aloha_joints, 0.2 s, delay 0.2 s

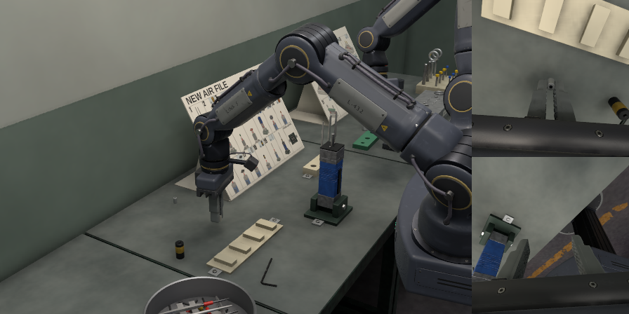R joints 27 10 1 120 -8 58 40, 289 -303 181, -17 30 -94, -86 -50 0, 55. L joints -19 66 -14 69 -9 51 20, 583 76 53, 0 0 -100, -3 100 0, 9. Torso joints 541. Base. Camera 77 1126 721, 36 -84 -41, -92 -39 -2
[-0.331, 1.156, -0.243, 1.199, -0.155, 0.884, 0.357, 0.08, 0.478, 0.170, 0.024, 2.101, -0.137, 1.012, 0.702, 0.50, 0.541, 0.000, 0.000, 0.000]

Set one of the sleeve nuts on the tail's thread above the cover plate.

[-0.465, 0.991, -0.186, 1.370, -0.220, 0.923, 0.244, 0.00, 0.477, 0.171, 0.024, 2.101, -0.137, 1.012, 0.703, 0.50, 0.541, 0.000, 0.000, 0.000]
